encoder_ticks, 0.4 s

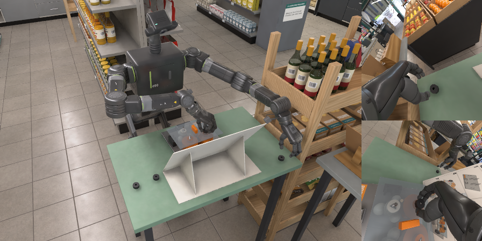R joints 102 21 -96 102 81 -51 27, 449 71 97, -1 -1 -100, 50 87 -1, 21, tips 14 29 124, 24 66 125, 6 65 124, -10 41 57, -22 41 52. L joints 82 29 -56 42 52 -63 15, 728 351 68, 0 0 -100, -99 -13 0, 45, tips 15 -17 124, 23 -76 126, 6 -77 126, -10 -40 66, -22 -39 60. Torso joints 259. Base. Camera 1319 -508 992, -70 35 -63, 46 89 -1
3209,2286,951,3214,2970,1465,2355,21,14,29,124,24,66,125,6,65,124,-10,41,57,-22,41,52,2976,2380,1412,2521,2642,1326,2224,45,15,-17,124,23,-76,126,6,-77,126,-10,-40,66,-22,-39,60,259,0,0,2048

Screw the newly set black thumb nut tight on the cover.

3200,2180,977,3264,2720,1125,3024,6,18,44,120,22,55,122,6,58,122,-10,42,56,-22,42,51,2976,2381,1412,2522,2642,1326,2224,44,15,-17,124,23,-76,126,6,-77,126,-10,-40,66,-21,-39,59,258,0,0,2048
